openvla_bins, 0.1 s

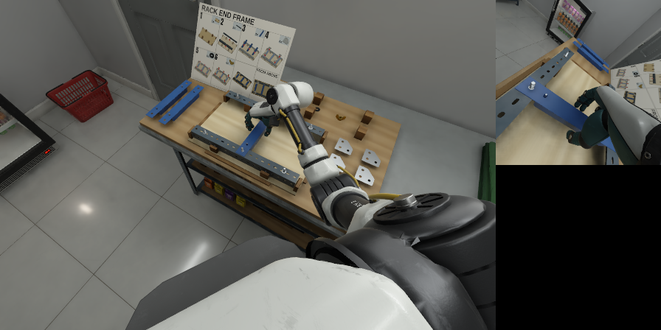R 39 -129 833, -2 54 84, -86 -44 26, 49, tips 15 15 124, 23 79 126, 6 78 125, -10 41 66, -22 39 60. Base. Head -26 57. Camera 709, 0 -54 -84

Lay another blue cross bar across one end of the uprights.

128 123 119 128 128 128 130 128 128 128 128 128 128 128 128 128 128 128 128 128 128 128 128 128 128 128 128
